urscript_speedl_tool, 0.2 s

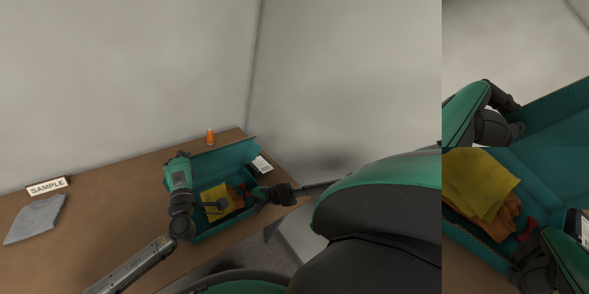R 165 641 320, 7 99 -12, -47 13 87, 0, tips 16 39 124, 22 53 125, 4 52 124, -12 51 122, -28 49 108. L -113 365 351, -10 46 88, 21 87 -44, 0, tips 16 -41 124, 23 -55 126, 5 -52 125, -10 -43 56, -22 -41 51. Base. Head -26 41. Camera 689, 0 66 75, 100 0 0

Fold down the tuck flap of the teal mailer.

speedl(in_tool([0.000, 0.000, 0.000, 0.00, 0.00, 0.00]), a=5) # right
rq_move(255) # right
set_thumb([0.000, 0.000, 0.000]) # right
set_index([0.000, 0.000, 0.000]) # right
set_middle([0.000, 0.000, 0.000]) # right
set_ring([0.000, 0.000, 0.000]) # right
set_little([0.000, 0.000, 0.000]) # right
speedl(in_tool([0.003, 0.008, -0.006, 0.26, 0.00, 0.08]), a=5) # left
rq_move(255) # left
set_thumb([0.000, 0.000, 0.000]) # left
set_index([0.000, 0.000, 0.000]) # left
set_middle([0.000, 0.000, 0.000]) # left
set_ring([0.000, 0.000, 0.000]) # left
set_little([0.000, 0.000, 0.000]) # left
set_base([0.000, 0.000, 0.00])
set_head([0.00, 0.00])
